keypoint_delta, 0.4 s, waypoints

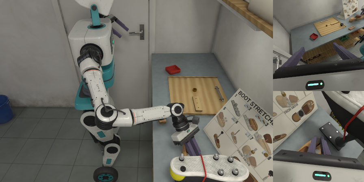R 253 778 495, 42 76 -49, -75 -1 -66, 17. L -119 521 1440, 75 59 -28, -36 2 -93, 128. Base. Camera 843, -2 60 80, 100 4 0

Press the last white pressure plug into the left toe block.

R500511500488499490514500513 L500500500 B500500500
